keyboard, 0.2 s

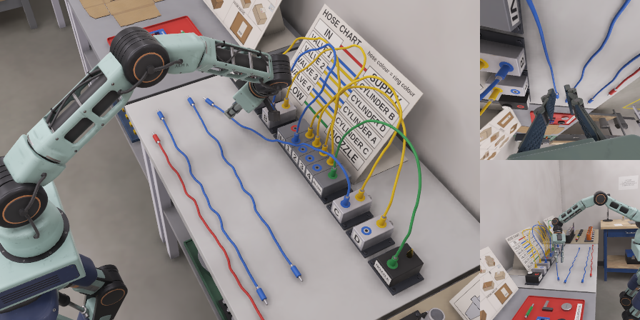R -13 1036 1072, -36 83 43, -61 14 -78, 24. Base. Camera 1121, 0 76 65, 100 0 0

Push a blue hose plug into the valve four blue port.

> a16 f11 w33 i1 e4 j6
